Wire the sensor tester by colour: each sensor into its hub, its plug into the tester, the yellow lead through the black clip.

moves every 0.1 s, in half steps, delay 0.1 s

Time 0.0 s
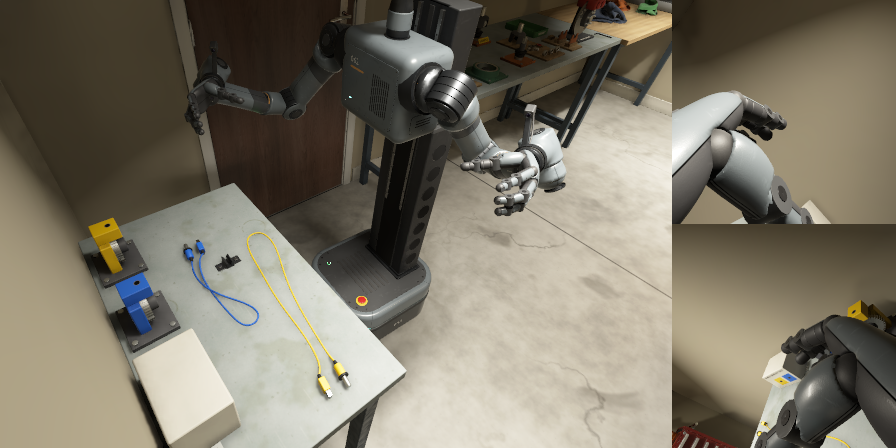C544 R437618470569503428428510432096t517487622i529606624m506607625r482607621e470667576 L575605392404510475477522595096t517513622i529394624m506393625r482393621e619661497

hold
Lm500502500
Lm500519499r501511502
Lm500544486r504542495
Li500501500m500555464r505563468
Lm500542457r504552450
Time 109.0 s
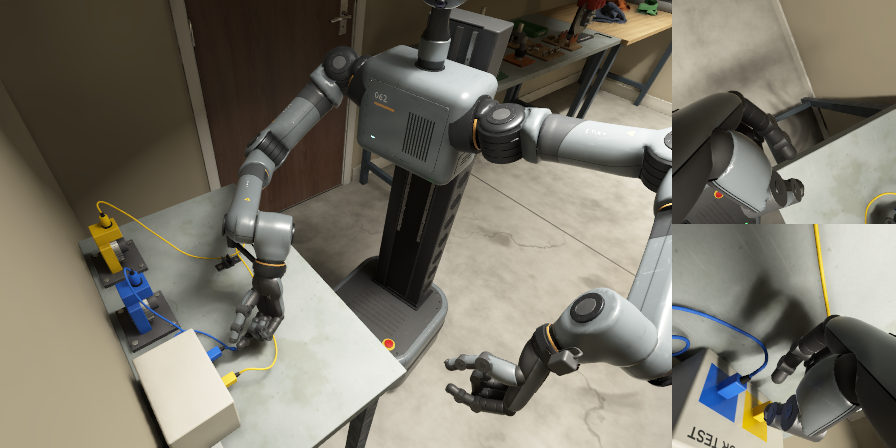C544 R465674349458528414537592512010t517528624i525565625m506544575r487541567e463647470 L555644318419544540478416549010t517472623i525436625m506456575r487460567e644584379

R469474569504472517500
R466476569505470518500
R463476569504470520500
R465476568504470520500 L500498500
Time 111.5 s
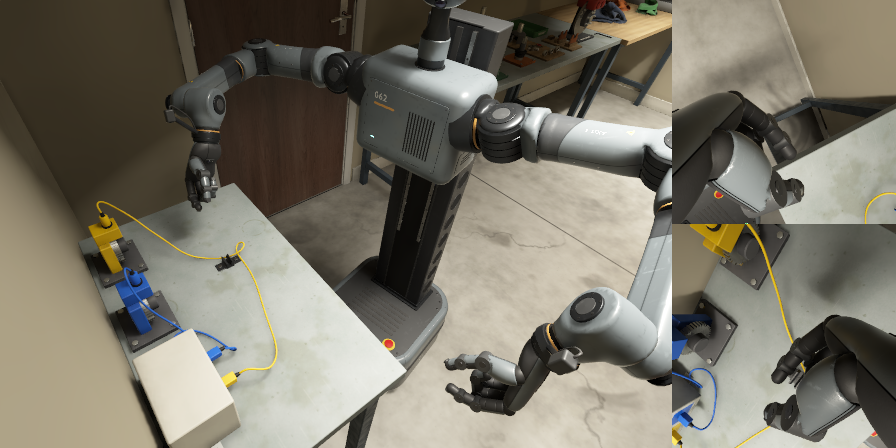C544 R435649419535538414452585519010t517528624i525565625m506544575r487541567e452614541 L555644318420544540478416549010t517472623i525435625m506456575r487460567e644584379

Lt500530501i503468501
Lt500535498i503467498
Lt500526496i502478496
hold
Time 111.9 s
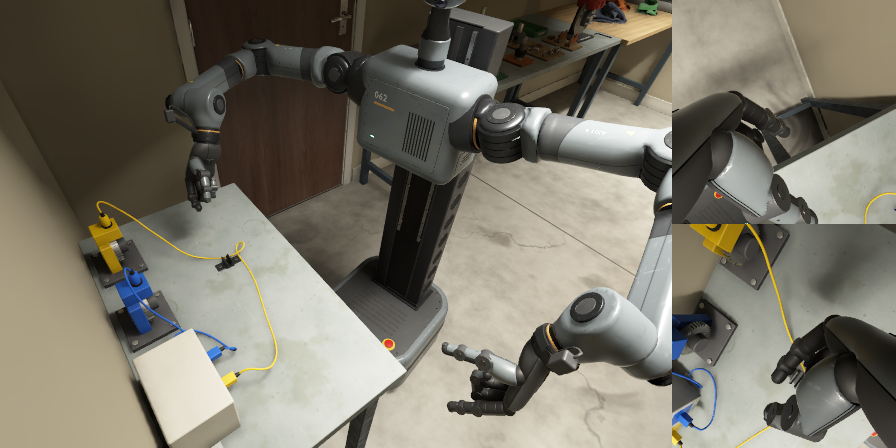C544 R435649419535538414452585519010t517528624i525565625m506544575r487541567e452614541 L555644318420544540478416549059t517504624i528401626m506456575r487460567e644584379

hold
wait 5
Ri500501500
Rt500493502i501509502
Rt499479502i502524502
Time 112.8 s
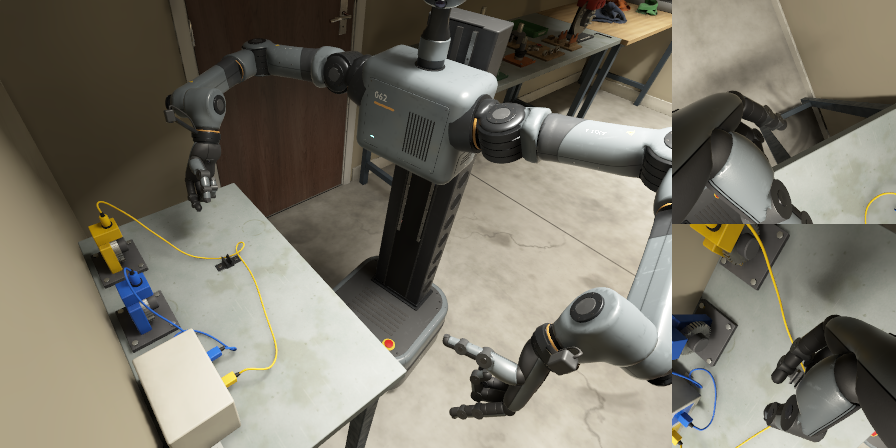C544 R435649419535538414452585519010t517528624i525565625m506544575r487541567e452614541 L555644318420544540478416549071t517513622i529395624m506456575r487460567e644584379

Rt500467500i503534500
Rt500467497i503531497
hold
hold
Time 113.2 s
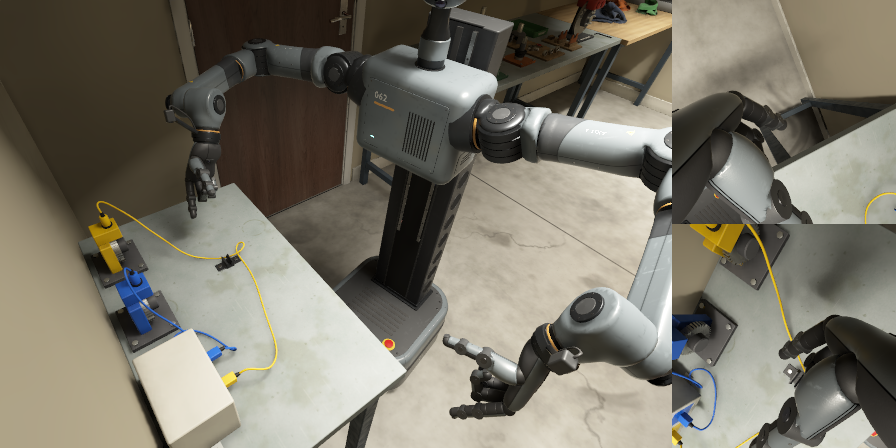C544 R435649419535538414452585519062t517494624i529601625m506544575r487541567e452614541 L555644318420544540478416549071t517513622i529395624m506456575r487460567e644584379

Rt500496499
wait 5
Rt500505502i499491502
Rt500511502i498485502
Rt500512501i498485499
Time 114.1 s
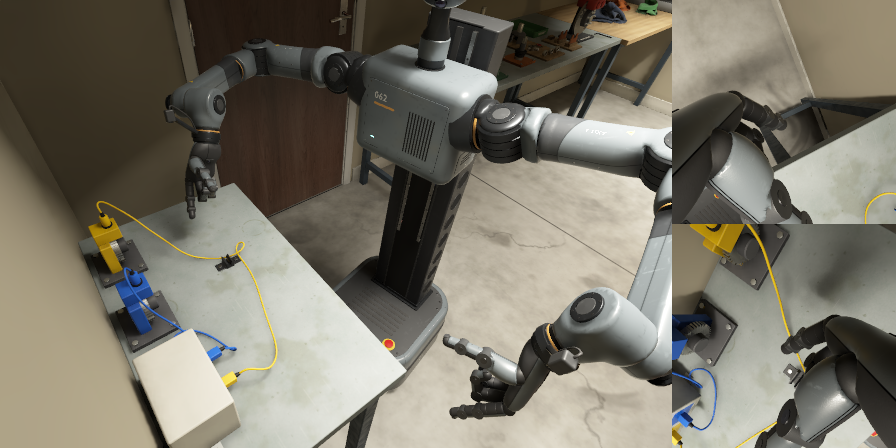C544 R435649419535538414452585519069t517488622i529604624m506544575r487541567e452614541 L555644318420544540478416549071t517513622i529395624m506456575r487460567e644584379

Rt500511500i499489495
Rt500509495i499490488
Rt500511488i499489485
Rt500512485i499490489
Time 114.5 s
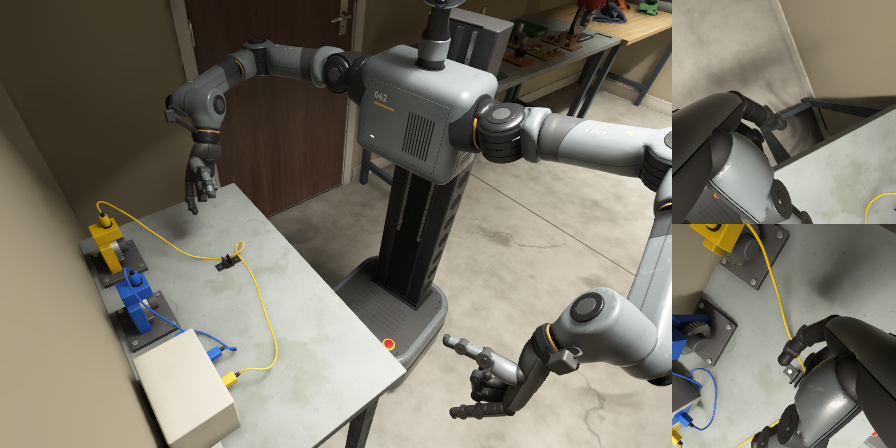C544 R435649419535538414452585519044t517503623i527584620m506544575r487541567e452614541 L555644318420544540478416549071t517513622i529395624m506456575r487460567e644584379

Rt500511488i499490495
Rt500510494i499490499
Rt500510498i499490500
Rt500511500i499495500
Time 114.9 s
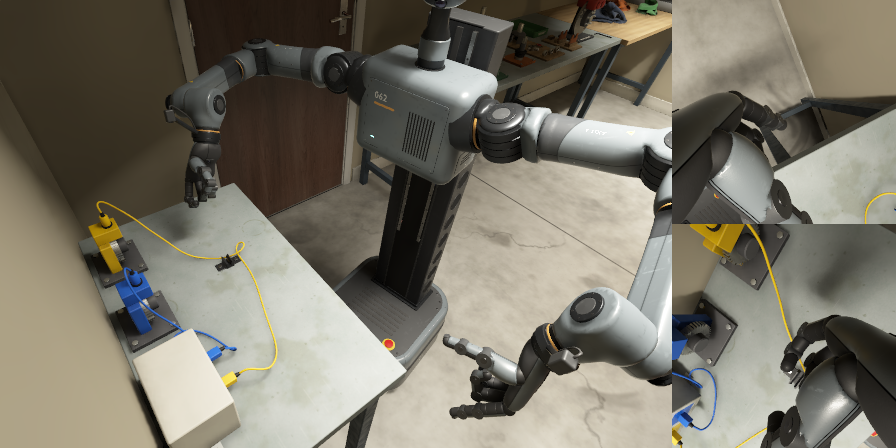C544 R435649419535538414452585519023t517518608i526571609m506544575r487541567e452614541 L555644318420544540478416549071t517513622i529395624m506456575r487460567e644584379

Rt500503500i500499500
Rt501499499i500498499m500500499r500500499
Rt500497500i500498500m500500501r500499500
Rt500502500
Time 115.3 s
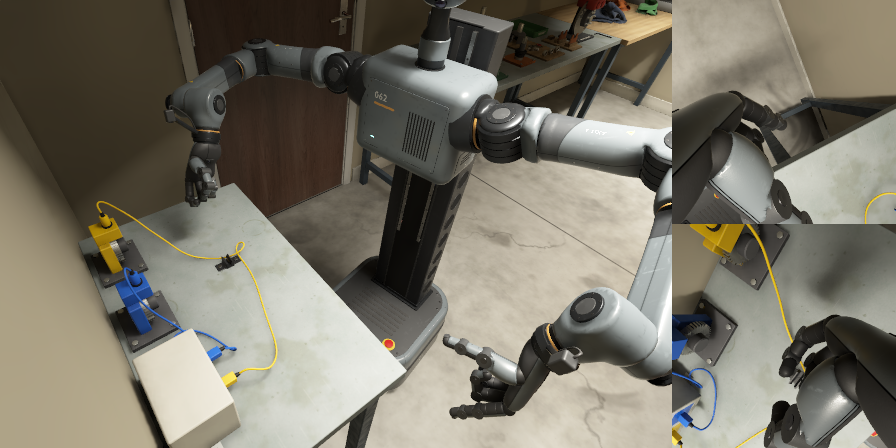C544 R435649419535538414452585519013t517525608i526566609m506544574r487541566e452614541 L555644318420544540478416549071t517513622i529395624m506456575r487460567e644584379

Rt500504500m500500501r500500501
Rt500505500
Rt500502499i500498499m500500499r500501500
Rt500499500i500501500
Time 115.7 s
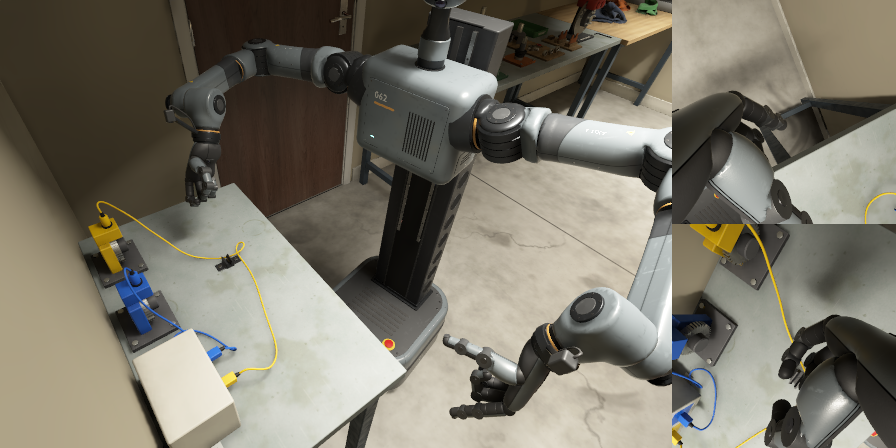C544 R435649419535538414452585519010t517527608i525564609m506544575r487540567e452614541 L555644318420544540478416549071t517513622i529395624m506456575r487460567e644584379

Rt500501500i500501500
hold
hold
Rm500500501
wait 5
R499502501500496506500
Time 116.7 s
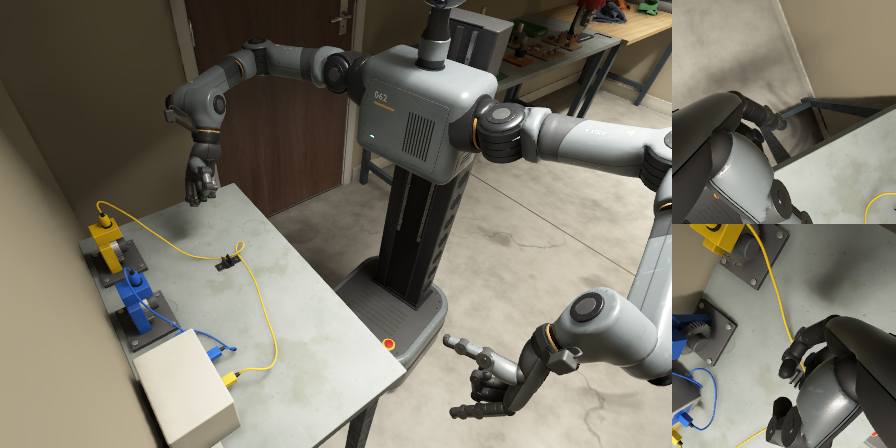C544 R435649419535538414452585519009t517529608i526564609m506544575r487541567e452614541 L555644318420544540478416549071t517513622i529395624m506456575r487460567e644584379

R497504503503488514500
R496508507505478524500e500500500
R493514513509468535500e501502501
R491518519513460545500e503504506
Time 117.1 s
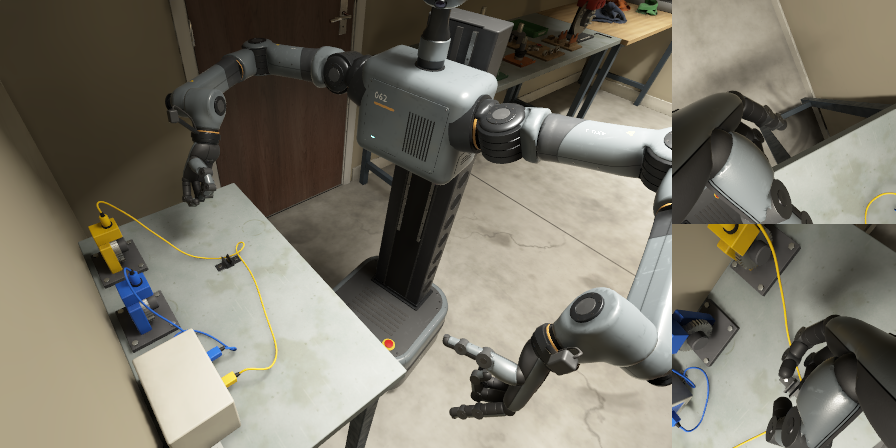C544 R434650420539546420439578515009t517529608i526564609m506544575r487541567e452614541 L555644318420544540478416549071t517513622i529395624m506456575r487460567e644584379

R485520522515452552500e505506507
R481524526519446556500e505506507
R476524532524442560500e505500507
R472524537528440561500e505498507
